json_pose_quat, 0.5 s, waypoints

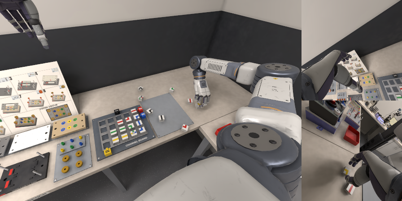R 337 -584 908, 0 0 -100, -90 44 0, 38, tips 15 20 124, 24 73 125, 6 73 126, -10 40 66, -21 39 59. L 624 -30 1295, 0 0 -100, -100 0 0, 96, tips 15 12 123, 21 -106 124, 4 -106 125, -13 -107 122, -28 -104 102. Base. Camera 114 -49 1430, 56 -42 -71, -61 -79 0
{"right": {"position": [0.337, -0.584, 0.908], "rotation": [0.001, 0.530, -0.848, 0.000], "gripper": 0.038, "thumb": [0.015, 0.020, 0.124], "index": [0.024, 0.073, 0.125], "middle": [0.006, 0.073, 0.126], "ring": [-0.010, 0.040, 0.066], "little": [-0.021, 0.039, 0.059]}, "left": {"position": [0.624, -0.030, 1.295], "rotation": [0.000, 0.707, -0.707, 0.000], "gripper": 0.096, "thumb": [0.015, 0.012, 0.123], "index": [0.021, -0.106, 0.124], "middle": [0.004, -0.106, 0.125], "ring": [-0.013, -0.107, 0.122], "little": [-0.028, -0.104, 0.102]}, "base": [0.000, 0.000, 0.000]}

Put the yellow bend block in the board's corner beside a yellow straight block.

{"right": {"position": [0.337, -0.584, 0.884], "gripper": 0.022, "thumb": [0.015, 0.027, 0.124], "index": [0.024, 0.063, 0.125], "middle": [0.006, 0.063, 0.125], "ring": [-0.010, 0.040, 0.067], "little": [-0.021, 0.040, 0.059]}, "base": [0.000, 0.001, 0.000]}
